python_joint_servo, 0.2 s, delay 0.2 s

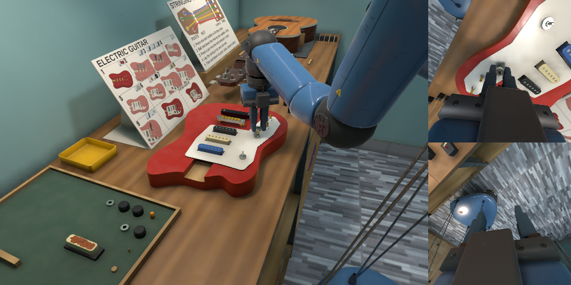R joints 32 -4 116 0 -112 -29, 355 -386 114, 1 0 -100, -5 -100 0, 60. L joints -26 12 92 0 -104 168, 466 29 86, 0 0 -100, 62 79 0, 17. Torso joints 771. Base. Camera 8 630 529, 61 -57 -55, -70 -71 -4
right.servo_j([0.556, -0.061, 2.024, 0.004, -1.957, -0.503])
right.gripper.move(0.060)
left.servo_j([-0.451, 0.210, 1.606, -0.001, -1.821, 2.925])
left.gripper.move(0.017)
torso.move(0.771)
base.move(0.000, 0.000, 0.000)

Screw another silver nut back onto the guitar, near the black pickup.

left.servo_j([-0.450, 0.204, 1.554, -0.001, -1.759, 2.925])
left.gripper.move(0.000)
